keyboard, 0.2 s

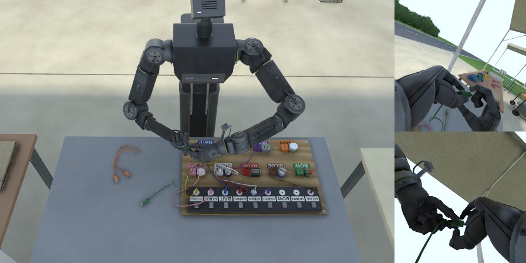R -17 1103 756, 12 -29 -95, -6 -96 28, 15, tips 14 18 91, 15 55 92, 6 37 57, -8 35 50, -18 34 46. L -5 1107 757, -85 33 42, 47 9 88, 2, tips 13 -28 104, 13 -48 106, 5 -37 53, -8 -35 48, -18 -35 43. Base. Camera 1436, 2 79 61, 100 -3 0

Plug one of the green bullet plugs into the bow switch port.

R> x1 thumb 0 4 -1 index 0 -1 0 middle 0 0 1 ring 0 0 1 L> x2 ring 0 -2 -2
